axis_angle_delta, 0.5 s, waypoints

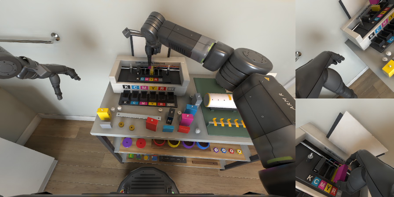R 632 -9 199, -1 -1 -100, 100 -6 -1, 29, tips 15 17 124, 15 76 125, 7 45 63, -10 42 56, -22 42 52. L 438 342 193, 0 0 -100, -97 25 0, 96, tips 15 12 123, 21 -106 124, 4 -106 125, -13 -107 122, -28 -104 102. Base. Head 0 50. Camera 81 3 563, 62 0 -78, 0 -100 0

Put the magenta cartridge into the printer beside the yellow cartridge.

right position: 1.6 1.4 -4.2; rotation: 0.24 -0.71 -0.66 0.7; gripper: 1.3; thumb: 0.1 1.8 -0.3; index: 0.3 -1.8 -0.3; middle: 0.0 0.0 0.1; ring: 0.0 0.0 0.0; little: 0.1 0.0 0.0
left position: 0.0 -0.1 0.0; rotation: -0.34 -0.93 -0.14 0.1
base: 0.0 0.0 0.0
